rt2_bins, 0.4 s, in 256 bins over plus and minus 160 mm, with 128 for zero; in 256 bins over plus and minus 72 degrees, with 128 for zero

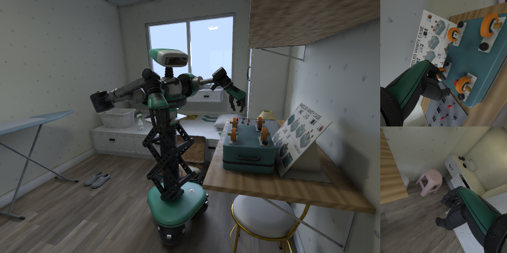R 423 -490 1116, 1 1 -100, 82 -57 0, 42, tips 15 18 125, 21 75 125, 4 76 125, -12 76 122, -28 78 109. L 554 -33 1105, -6 36 -93, -99 8 9, 13, tips 15 -27 125, 15 -66 126, 6 -44 74, -10 -40 66, -21 -39 60. Base. Camera 926 -1003 1336, -56 77 -30, 81 58 -4

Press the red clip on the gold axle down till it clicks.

0 128 128 128 128 128 128 143 128 128 128 128 128 128 128 128 128 128 128 128 128 128 128 128 129 124 119 130 100 221 128 128 128 128 128 128 128 128 128 128 128 128 128 128 128 128 128 128
